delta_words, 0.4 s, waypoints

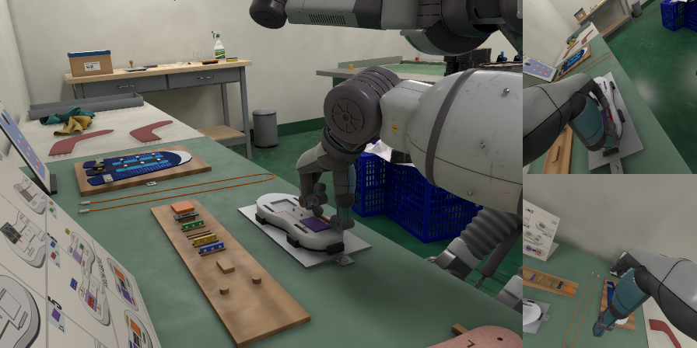R -96 -88 953, 0 100 0, -97 0 -25, 119, tips 21 -14 152, 30 130 154, 6 130 155. L 88 320 676, -2 100 1, 48 2 -88, 19, tips 24 -31 133, 26 -84 136, 9 -55 79. Camera 351, -2 32 95, 100 7 0

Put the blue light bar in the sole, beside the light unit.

R right 0 tipaway 0 L up 7 open 7t500504500i499494499m500500507
